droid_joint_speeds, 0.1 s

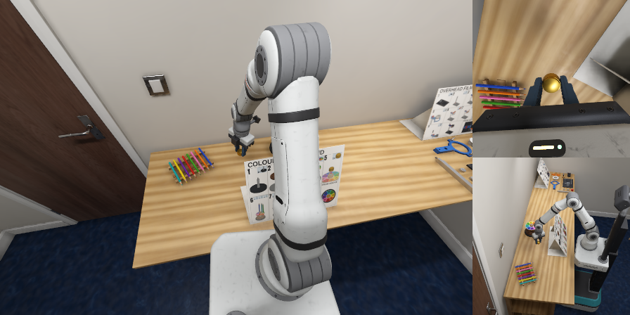R joints -10 29 115 1 37 -122, 528 88 163, 0 1 -100, -75 -66 0, 31. Torso joints 559. Base. Camera -1 145 784, 62 -4 -78, -7 -100 0

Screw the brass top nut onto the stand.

[0.45, 0.17, -0.40, 0.03, 0.25, -0.51, 0.80, 0.000, 0.000, 0.000, 0.00]
